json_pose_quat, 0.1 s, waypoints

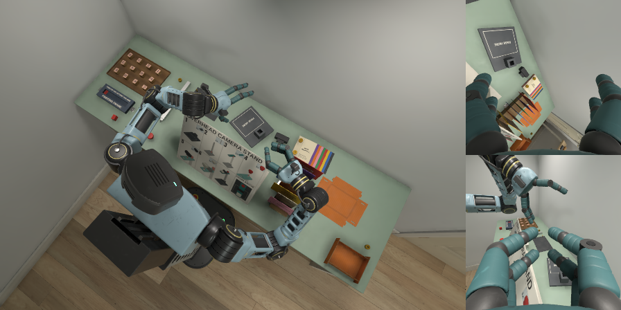R 417 -176 1132, 27 96 -10, 96 -27 4, 12, tips 19 -14 131, 19 14 131, -19 14 131, -19 -14 131. L 488 33 1129, 66 -24 -71, 66 -25 71, 112, tips 19 76 125, 19 -76 125, -19 -75 125, -19 76 125. Base. Camera 115 -262 2009, 22 20 -95, 61 -79 -2
{"right": {"position": [0.417, -0.176, 1.132], "rotation": [0.393, -0.584, -0.458, -0.543], "gripper": 0.012, "thumb": [0.019, -0.014, 0.131], "index": [0.019, 0.014, 0.131], "middle": [-0.019, 0.014, 0.131], "ring": [-0.019, -0.014, 0.131]}, "left": {"position": [0.488, 0.033, 1.129], "rotation": [0.311, 0.758, 0.529, 0.222], "gripper": 0.112, "thumb": [0.019, 0.076, 0.125], "index": [0.019, -0.076, 0.125], "middle": [-0.019, -0.075, 0.125], "ring": [-0.019, 0.076, 0.125]}, "base": [0.000, 0.000, 0.000]}

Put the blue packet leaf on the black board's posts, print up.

{"right": {"position": [0.416, -0.174, 1.133], "rotation": [0.391, -0.584, -0.459, -0.543], "thumb": [0.019, -0.014, 0.132]}, "left": {"position": [0.487, 0.035, 1.129], "thumb": [0.019, 0.076, 0.124], "middle": [-0.019, -0.076, 0.125]}, "base": [0.026, -0.041, -0.034]}
